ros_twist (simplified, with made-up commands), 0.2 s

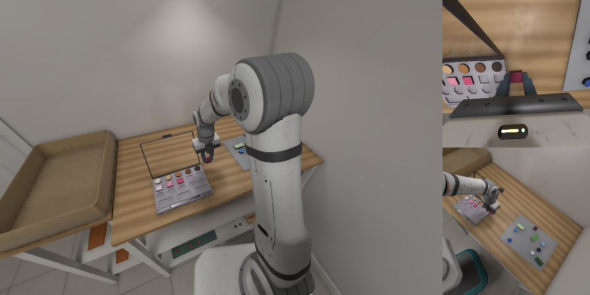R 506 158 869, 1 0 -100, 34 -94 0, 26. Base. Camera 5 142 1408, 72 -7 -69, -9 -100 0

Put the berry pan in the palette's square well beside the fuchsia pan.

twist: {linear: {x: -0.131, y: 0.193, z: -0.022}, angular: {x: -0.03, y: -0.01, z: -0.05}}
gripper: {position: 0.021}
cmd_vel: {linear: {x: 0.000, y: 0.000}, angular: {z: 0.00}}
